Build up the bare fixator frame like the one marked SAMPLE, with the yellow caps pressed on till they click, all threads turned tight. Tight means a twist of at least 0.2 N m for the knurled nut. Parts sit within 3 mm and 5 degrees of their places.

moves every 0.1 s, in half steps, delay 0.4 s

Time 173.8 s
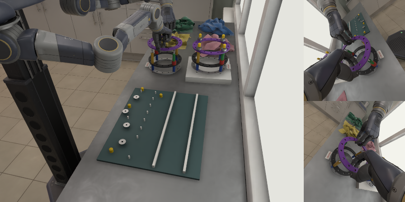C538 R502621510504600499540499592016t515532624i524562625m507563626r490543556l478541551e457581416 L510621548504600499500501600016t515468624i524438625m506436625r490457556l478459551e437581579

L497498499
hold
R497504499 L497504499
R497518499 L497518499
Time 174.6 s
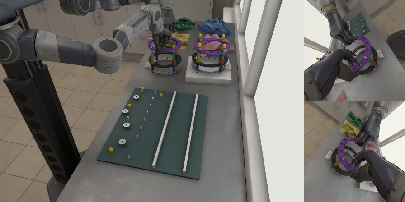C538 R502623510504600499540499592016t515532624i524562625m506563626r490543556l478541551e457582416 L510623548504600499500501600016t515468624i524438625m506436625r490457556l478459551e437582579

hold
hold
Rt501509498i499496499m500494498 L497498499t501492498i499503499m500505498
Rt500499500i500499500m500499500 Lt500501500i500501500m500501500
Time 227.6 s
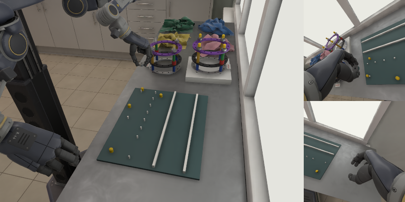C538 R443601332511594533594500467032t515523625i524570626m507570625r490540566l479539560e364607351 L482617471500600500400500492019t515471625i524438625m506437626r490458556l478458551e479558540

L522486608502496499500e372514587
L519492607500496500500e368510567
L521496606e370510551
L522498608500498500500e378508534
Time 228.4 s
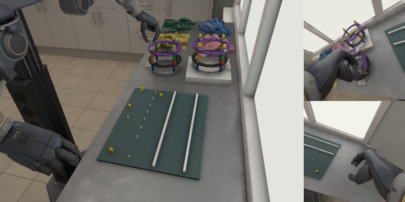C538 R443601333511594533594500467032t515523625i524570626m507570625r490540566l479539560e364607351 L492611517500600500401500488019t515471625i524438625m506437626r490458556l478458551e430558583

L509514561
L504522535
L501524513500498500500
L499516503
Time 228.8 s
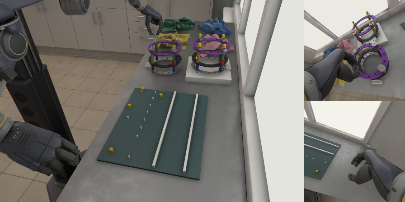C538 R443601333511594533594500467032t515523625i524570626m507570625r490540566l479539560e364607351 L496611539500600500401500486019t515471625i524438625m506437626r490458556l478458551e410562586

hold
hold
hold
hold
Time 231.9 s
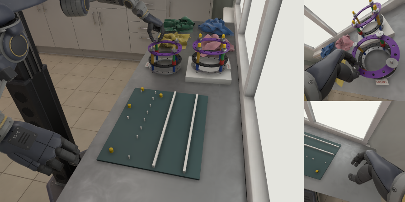C538 R443601333511594533594500467032t515523625i524570626m507570625r490540566l479539560e364607350 L498624545500600500401500485019t515471624i524439625m507437626r490457556l478458551e406570586

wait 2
L497496499t501493499i500503500m500504499
Lt500499500i500500501m500501500
Lt500501500i500499500m500499500
Lt500503499i500497499m500497499
Lt500504499i500496499m500496499
Lt500507500i500492500m500491500r500501502l500501501
Lt500505500i500493500m500493500r500500504l501503503
Lt501502500i500495500m500496500r500501504l501502505
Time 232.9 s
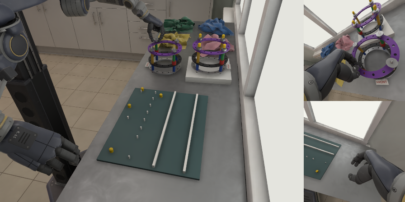C538 R443601333511594533594500467032t515523625i524570626m507570625r490540566l479539560e364607350 L498624545500600500401500485021t514473625i524437626m507436626r490457556l478458551e406570586

Lr500503504
Li500499500r500503504
L498498501r500501504l500499503
L498496501r500499503l500500504
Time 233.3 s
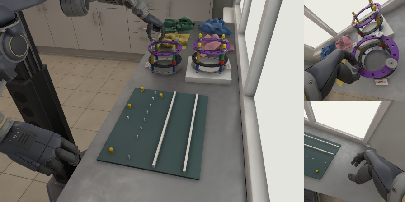C538 R443601333511594533594500467032t515523625i524570626m507570625r490540566l479539560e364607350 L498623544500600500401500485035t514479624i524430625m507428626r490458558l478460552e406570586

L498488501r500500502l500500502
L498476501r500500502l500500501
L498462501l500500501e499472503
Re500500500 L498446501e498462501
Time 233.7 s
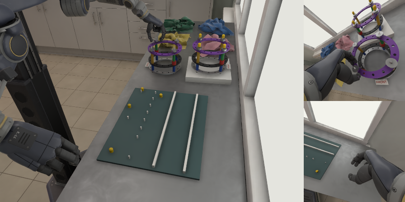C538 R443601333511594533594500467032t515523625i524570626m507570625r490540566l479539560e364607350 L498623544500600500401500485036t515479624i524428625m507427625r490460563l479461556e406570586

L497440499e500462500
L497444499
L498456501
L498468501
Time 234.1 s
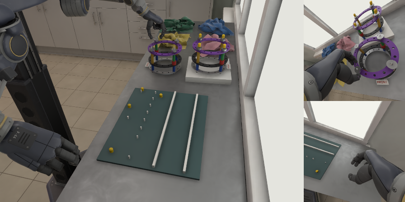C538 R443601333511594533594500467032t515523625i524570626m507570625r490540566l479539560e364607350 L498618545500600500401500485036t515479624i524428625m507427625r490460566l478461559e406566586

L496480502
L498490501
hold
hold
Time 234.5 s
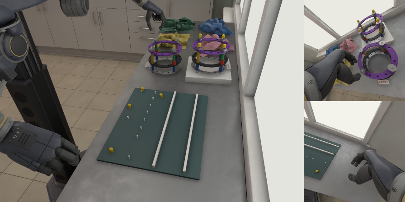C538 R443601333511594533594500467032t515523625i524570626m507570625r490540566l479539560e364607350 L498607544500600500401500485036t515479624i524428625m507427625r490460566l478461560e406560586

hold
hold
L496500502
L497500503
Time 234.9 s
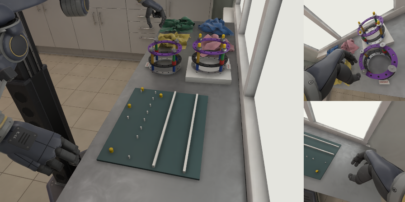C538 R443601333511594533594500467032t515523625i524570626m507570625r490540566l479539560e364607350 L498604544500600500401500485036t515479624i524428625m507427625r490460566l478461560e407558586

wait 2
L498500501
hold
B500500501
B500500511
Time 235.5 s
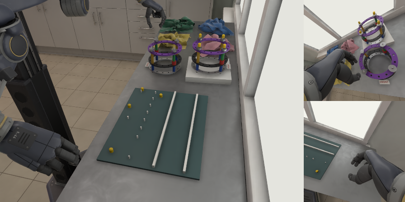C538 R443601333511594533594500467032t515523625i524570626m507570625r490540566l479539560e364607350 L498604545500600500401500485036t515479624i524428625m507427625r490460566l478461560e406559586

B499499529
B498499544
B497499550
B498499544
B499499530
hold
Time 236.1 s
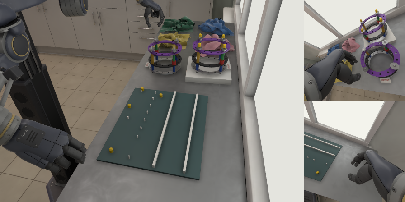C538 R448601335510594533596500471032t515523625i524570626m507570625r490540566l479539560e369607350 L494604549500600500402500481036t515479624i524428625m507427625r490460566l478461560e401559587

hold
hold
hold
hold
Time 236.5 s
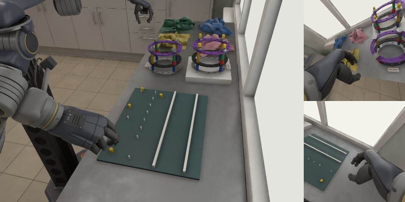C538 R463601345505594534599500483032t515523625i524570626m507570625r490540566l479539560e383607349 L481604564500600500405500469036t515479624i524428625m507427625r490460566l478461560e384559588

R500500522503504503500t500502500i500497500m500498500 L498500501500494500500m499501500
R506502545508508508500t500503500i499498500m500499500 L502502495500488500500t500497500i500501500m499502500r500500499l501500499
R513504566510514513500t500509498i499495499m499496499r500500499l500501499 L515506483500482500500t500501500i500499500m499500500r499500500l501500500
R516506584513518516500t500502500i500498500m500499500r500500501l500501500 L525512472500474500500t500500501i500500501r499500500
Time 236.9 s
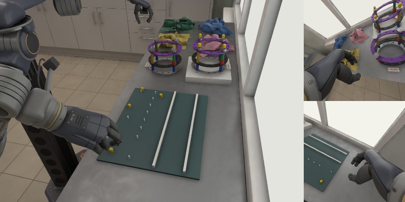C538 R463601345505594534599500483032t515523625i524570626m507570625r490540566l479539560e383607349 L482604563500600500405500469036t515479624i524428625m507427625r490460566l478461560e385559588

R518506594516520517500t500507498i500496499m500496499r500500499l500500499e525502498 L536514461502468499500r500500501
R519506601517522519500t500498501i500500501m500499501r500500501l500500501e521486489 L540516455502466499500i500501500m501500500
R519506601517522519500i500501500e525476483 L540516455499466498500
R516506600519522518500e530468479 L538516456499468498500
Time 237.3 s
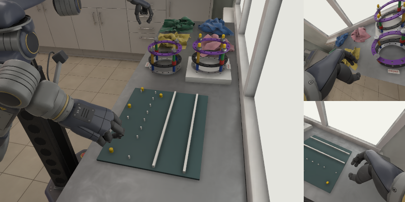C538 R464601354502592538597507478026t515527624i523567625m507569625r490540566l479539559e385608349 L483605562500600500408500461034t515477624i524428625m506429625r490460566l479461559e389557589

R516506600519524520500e539466479 L532514463500472500500r500500499
R516506600519524520500e556474489 L524514470500478500500
R517508601519524520500e569486499 L514520481500484500500
R515508602519524520500e577492508 L505526491500484500500
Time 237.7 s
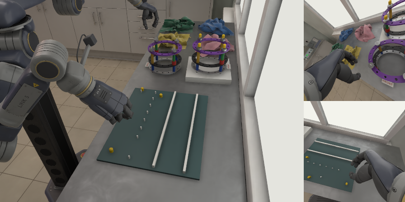C538 R469603376497587549590523464022t515529624i523566626m506566625r490540566l479539560e391606348 L492609552500600500421500439035t515478625i524429626m506428625r490460567l479461560e411554589

R516506600519524520500e581494516 L501518497500466500500
R516506600519524520500e581496522 L498506501500446500500
R516508600519524520500e582498530 L497500499500436500500e560490468
R516508600519524520500e581500537 L497502499500436500500e555466461
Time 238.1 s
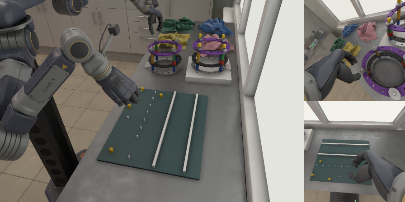C538 R473605399494579562578542454024t515528625i524566625m506567626r490540566l479539560e402600345 L497613546500600500432500426035t515478625i524429625m507428625r490460566l479461560e427555585

R516506600519524520500e577502543 L497500499500444500500e546474465
R516506600519524520500e571502550 L497498499500454500500e535486474
R515508602519524518500e566504554 L497498499500474500500
R515508602519522518500e562506559 L498498501500492500500
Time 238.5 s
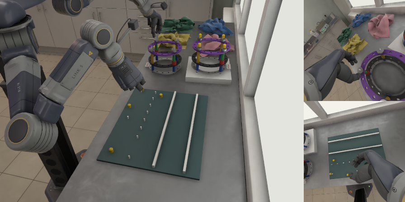C538 R477606422494568573561560449024t515528625i524567625m506567626r490540566l479539560e420599350 L498615545500600500463500407035t515478625i524429625m507428625r490460566l479461560e438556580

R516512600519522518500e553510562
R519518596518524521500e543518566
R524532588518524521500e527534569
R531548578519524520500e511542563 L497500499
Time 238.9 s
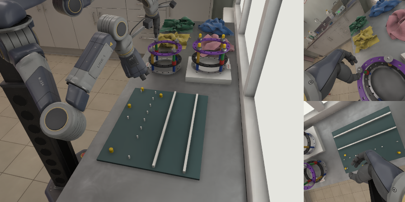C538 R482607444499557582542575449024t515528625i524567625m506567626r490540566l479539560e437599360 L498616545500600500495500400035t515478625i524429625m507428625r490460566l479461560e445551574

R536562565519524520500e499542548
R539572557519524518500e492540543
R538578553518522516500e491536541
R534578555514518513500e494528542
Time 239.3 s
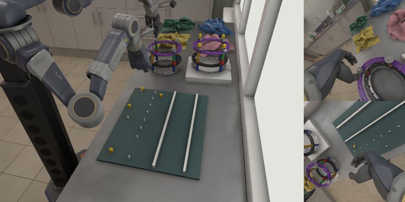C538 R487612466506545589520587454024t515528625i524567625m506567626r490540566l479539560e446604375 L498616545500600500496500400035t515478625i524429625m507428625r490460566l479461560e445551574

R529570557508512509500
R521562560504506505500
R514550555
R511538545
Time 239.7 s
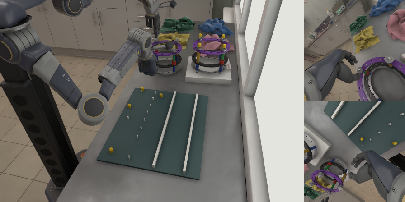C538 R496627481516534593500594465024t515528625i524567625m506566626r490540566l479539560e446612385 L498616545500600500496500400035t515478625i524429625m507428625r490460566l479461560e445552574

R508526534
R504514524
R500506511
R498500501
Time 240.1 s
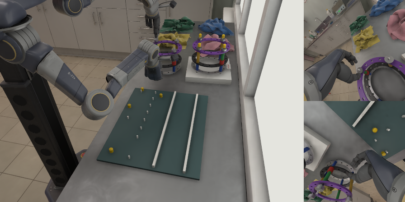C538 R501641494519531593493595469024t515528625i524567625m506567626r490540566l479539560e447615396 L498616546500600500496500400035t515478625i524429625m507428625r490460566l479461560e445552574

hold
hold
hold
hold
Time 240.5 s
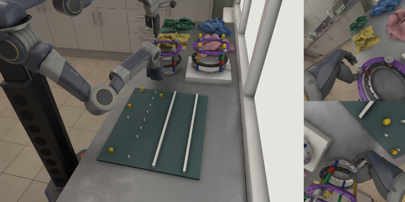C538 R503645501519531593494595469024t515528625i524567625m506567626r490540566l479539560e448615401 L498616546500600500496500400035t515478625i524429625m507428625r490460566l479461560e445552574

R498498494 L498498496
R500498494
hold
L497498497
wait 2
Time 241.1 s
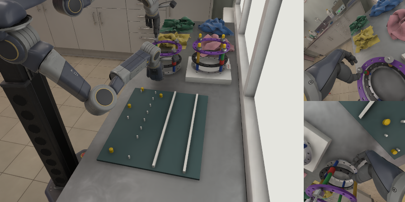C538 R503645500519531593494595469024t515528625i524567625m506566626r490540566l479539560e448615400 L498616545500600500496500400035t515478625i524429625m507428625r490460566l479461560e445552574

R498500510
R500502526e514488518
R503502533502498499500
R502500532
R500498522
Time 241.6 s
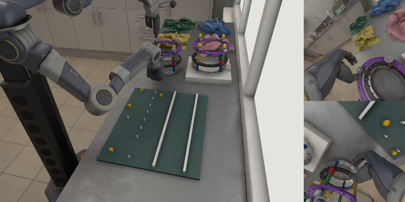C538 R503645500519531593494595469024t515528625i524567625m506567626r490540566l479539560e448615400 L498616545500600500496500400035t515478625i524429625m507428625r490460566l479461560e445552574

hold
R499498498
hold
Rt500501500m500498500
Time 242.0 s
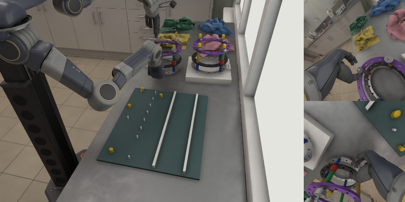C538 R504646507518531593494595470024t515528625i524567625m506567626r490540566l479539560e451613405 L498616545500600500496500400035t515478625i524429625m507428625r490460566l479461560e445552574

Rt500505500i500496500m500494500 L497510499
L497528497e507500495
Rt500505500i500495500m500494500 L497534497e508490492
Rt500505500i500495500m500494500 L497530497e508492492
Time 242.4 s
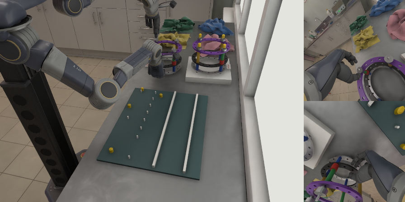C538 R504646508518531593494595470024t515528625i524567625m506567626r490540566l479539560e451612406 L498616545500600500496500400035t515478625i524429625m507428625r490460566l479461560e445552574

Rt500505500i500495500m500494500 L497520497
Rt500505500i500495500m500494500
Rt500500499i500495500m500494500
Ri500495500m500499499
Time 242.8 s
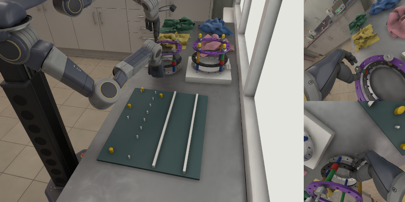C538 R504646508519531593494595470014t515532625i524563625m506560626r490540566l479539560e451612406 L498621545500600500496500400035t515478625i524429625m507428625r490460566l479461560e446551574

Ri500495500 Lt500497499i500501500m500501500
Rt500502500i500499500m500497499 Lt500493499i500505500m500505500
Rt501516495i498494497m499490496r500500498l500500498
Rt503528489i497488494m499484493r500500497 Lt500496500i500505500m500505500
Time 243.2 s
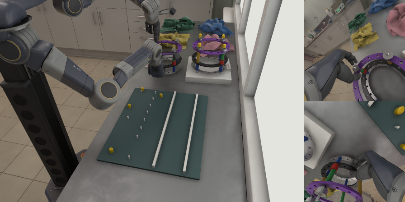C538 R504646508519531593494595470005t515536625i524557625m506555627r490540566l479539560e451612406 L498624545500600500496500400035t515478625i524429625m507428625r490460566l479461560e447551573

Rt504534483i496484492m498481489l501500497 Lt500497500i500505500m500505500
Rt505532484r500500497 Lt500502500i500505500m500505500
Rt505529486m502481488r500500497l501501497 Li500505500m500505500
Rm499480487r500500497 Lt499500500i500501500m500501500
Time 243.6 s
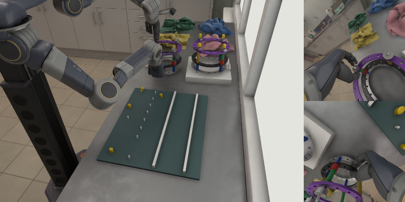C538 R504646508519531593494595470003t515536624i524554626m506553626r490540566l479539560e451612406 L498624545500600500496500400026t515473624i524432625m507432625r490460566l479461560e447551573

Ri498483492r500500497l500500498 Lt500495499i499502499m499502499r500500499l500500499
Rr500500497l500500498 Lt500492499i499503499m499503498r500500497l500500497
hold
Rr500501497l500501498 L497498497500526500500m500504499r500500497l501500497
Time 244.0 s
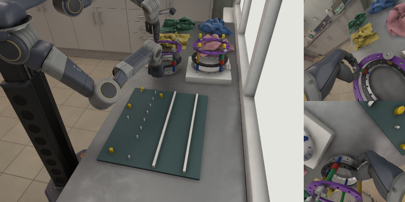C538 R504646508518530593494595470000t515540623i521554625m506553626r490540562l479540556e451612406 L498623545500600500496500400022t515473624i524437626m507436626r490460566l479461560e447551573

L497498497500570500500i500504499m500504499r500500497l501500498e452504536
L497498499499598498500l500500498
Rt503528486m498480487r499501499l500501499 L497498499499604498500r500500497l500500498
L497498499500606500500e400488540
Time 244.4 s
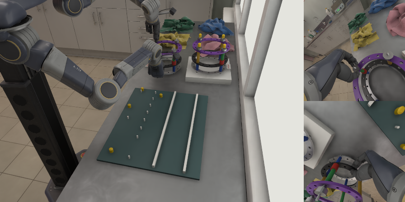C538 R504646508519530593494595470000t515540623i519554625m506553626r490540559l479540553e451612406 L498623545500600500496500400020t515471624i524438626m506436625r490460564l479461557e447551573

L497500497500606500500
Rr500502499l500500499 L497500497499596498500r500499499l500499499e409488521
L497498499499582498500
L497498499500574500500
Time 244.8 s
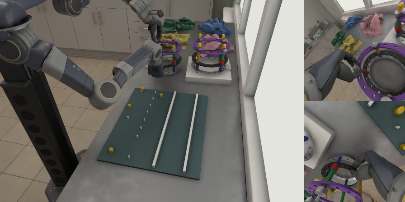C538 R504646508519530593494595470000t515540623i519554625m506553626r490541557l478541552e451612406 L498623545500600500437500423019t516471624i524438626m506437626r490460560l479461555e431551582

L497500499500566500500t499495499r499499499l500499499
Rt502528486m498479486 L498500501499560498500
L498498501499558498500
L500498500500560500500e489588515
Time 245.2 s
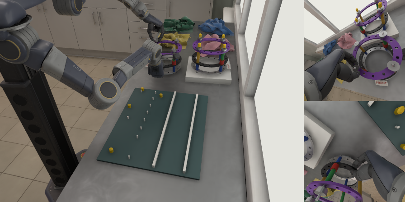C538 R504646508519530593494595470000t515540623i519554625m506553626r490543556l478542551e451612406 L497623545499600500401499484019t516471624i524438626m506436626r490459559l479460553e412548588

L500498500500570500500e497634512
L498500501499578498500t498494498i499503499m500502499e517628499
L497500499500586500500
L499500498503596501500
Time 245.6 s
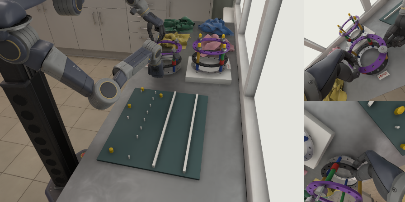C538 R504646508519530593494595470000t515540623i519554625m506553626r490543556l478542551e451612406 L497623545500600500405500531019t516472625i524438626m506437626r490458558l478459553e406550589

Rt501527486i501484492m498478485 L499498498502604499500e592512481
L498498496502608499500
Rt501527487i500485493 L498498496502608499500e603482467
Ri497490496 L498498496500606500500e607470459
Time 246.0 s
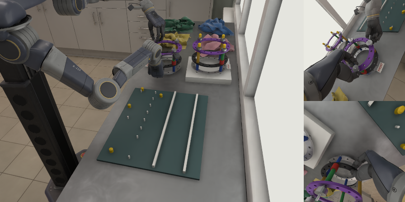C538 R504646508519530593494595470000t514540623i519554625m506553626r490543556l478542551e451612406 L497624545500600499437500578019t515471624i524438625m506436625r490458558l478459553e410574589

Ri496492496 L498498496503606501500
L498498496504608500500e590464447
Ri496490496 L498498496503588501500e572448454
L498498496502544499500
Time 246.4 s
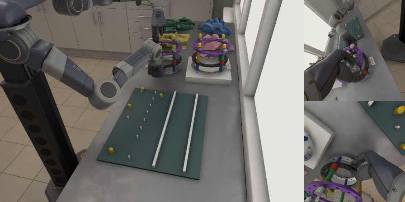C538 R504646508519531593494595470000t516539623i526553625m506552626r490543556l478542551e451612406 L498624545501600499511501599020t515472624i524438625m506437625r490458558l478459552e429575584

Ri497488495 L497498499502512499500
L497498499
Lt498494499
Lt498495499i500501499r500500501l501501501
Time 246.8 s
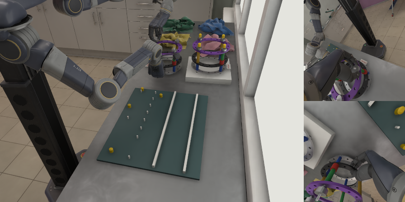C538 R504646508519530593494595470000t515540623i524554625m506553626r490543556l478542551e451612406 L498624545500600499576501565020t515472624i524439625m506437625r490458558l478459552e447567575

Re500498504 Le503514497
Lm500501500r500500502l501501502e503526497
Lt499497499r500500501l500500501e505526496
Lt500499500i500501500m500501500r500500499l500500499e505520496
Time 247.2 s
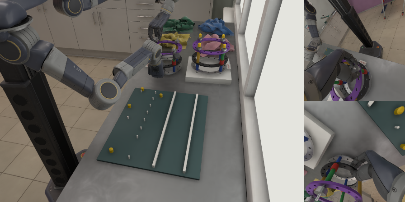C538 R504646508519531593494595470000t515540623i524553625m506553626r490543556l478542551e451613406 L498624545500600499579500561020t515472624i524438625m506437625r490458558l478459552e448566574

Ri497489495m498478484 L497496497500496500500t500501500i500499500m500499500
L497494497500492500500t500502500i500498500m500498500
L497490499500488500500t500503500i500496500m500496500
L497486499500478500500t500504500i500494501m500494500l500500501
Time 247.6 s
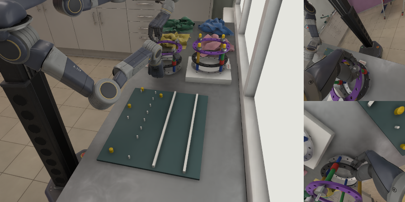C538 R504646508519530593494595470000t515539623i524553625m506553626r490543556l478542551e451613406 L498624545500600500579500561020t515472624i524438625m506436626r490459560l479460554e448570574

L497486499502460499500t500504500i500493501m500494500r500501504l501501502
L497492499502430499500i500495500l501502503
L497496499500406500500i500497500l501502503
L496498500499396498500r500500502l500500502e409522543
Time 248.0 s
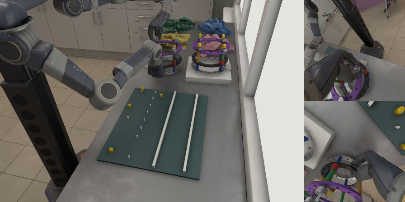C538 R504646508519530593494595470000t515539623i524553625m506553626r490543556l478542551e451613406 L498623545500600499576501566024t515474624i524436625m506434626r490459558l478460553e447571575

L495498498499392498500r500500502l500500502
L497498497498392501500r500500502e402512531
Rm498477483 L498498496500394500500r500500502l501500502
L499498498499398498500r500500502e418488517
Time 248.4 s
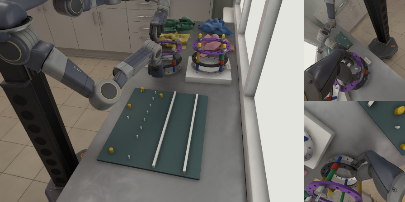C538 R504646508519530593494595470000t515539623i524553625m506553626r490543556l478542551e451613406 L498621545500600501535500594034t515478624i524429625m506428626r490460562l479462556e436575581

L497498497499402498500
L497498497500412500500r500500501l500499501
L498498496499420498500e478450505
Re504494500 L498500496499424498500e490464502
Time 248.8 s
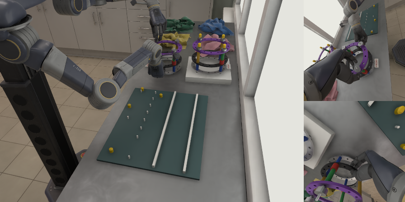C538 R504646508519530593494595470000t515539623i524553625m506553626r490543556l478542551e451612406 L498621545499600501456499590035t515478624i524428626m506428626r490460564l479462558e415577588

L497500497498426501500
L497498499498426501500
L497500499500424500500
L499498498500416500500
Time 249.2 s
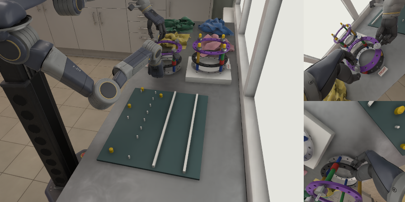C538 R504646508519530593494595470000t515539623i524553625m506553626r490543556l478542551e451613406 L498621545500600501409500542035t515478624i524428626m506428626r490460566l479461559e404568590

L499498498500408500500e589500484
L501498497502402499500
L500498500502396499500e616504462
L497500499500392500500e614500452
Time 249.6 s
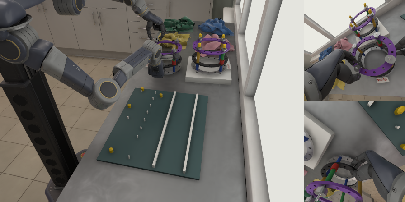C538 R504646508519530593494595470000t515539623i524553625m506553626r490543556l478542551e451612406 L497621545500600500401500488035t515478624i524428626m506428626r490460566l479461560e408565590

Re502498504 L497500497499392503500e605470445
Rm498476482 L497506497501414502500e579452451
L497512497501444502500e548454464
L496510500501472502500e526474478
